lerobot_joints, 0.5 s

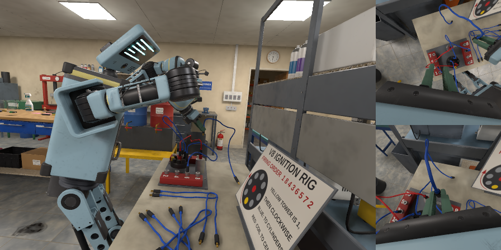R joints 122 33 -103 121 57 -75 86, 503 -90 286, 69 8 -72, 16 -99 4, 13. L joints 149 23 -121 75 -46 77 172, 538 127 442, 17 -21 -96, -77 -64 0, 21. Torso joints 493. Base. Camera 169 -977 455, 27 95 -16, 96 -27 5
{"right_j1.pos": 122.4, "right_j2.pos": 32.7, "right_j3.pos": -103.4, "right_j4.pos": 121.5, "right_j5.pos": 57.1, "right_j6.pos": -75.0, "right_j7.pos": 86.2, "right_grip.pos": 12, "left_j1.pos": 148.6, "left_j2.pos": 22.8, "left_j3.pos": -120.9, "left_j4.pos": 75.2, "left_j5.pos": -46.0, "left_j6.pos": 77.1, "left_j7.pos": 171.6, "left_grip.pos": 19, "t1.pos": 493.2, "forward.pos": 0.0, "left.pos": 0.0, "turn_left.pos": 0.0}

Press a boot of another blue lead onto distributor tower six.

{"right_j1.pos": 115.5, "right_j2.pos": 22.6, "right_j3.pos": -106.1, "right_j4.pos": 128.4, "right_j5.pos": 45.6, "right_j6.pos": -79.1, "right_j7.pos": 100.6, "right_grip.pos": 0, "left_j1.pos": 148.8, "left_j2.pos": 22.8, "left_j3.pos": -120.9, "left_j4.pos": 75.2, "left_j5.pos": -46.0, "left_j6.pos": 77.2, "left_j7.pos": 171.7, "left_grip.pos": 19, "t1.pos": 492.7, "forward.pos": 0.1, "left.pos": 0.0, "turn_left.pos": 0.0}
